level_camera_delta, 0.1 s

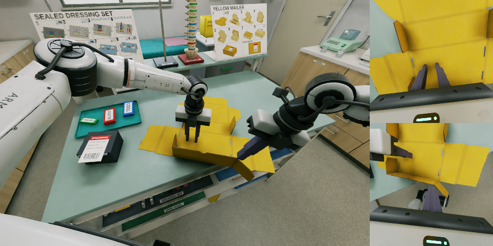R 184 384 233, -30 95 7, 93 31 -19, 0. L 32 484 378, 0 100 0, 98 0 -21, 28. Base. Camera 498, 0 71 70, 100 0 0

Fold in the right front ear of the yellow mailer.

R500523465498500500501 L499517500 B500500500
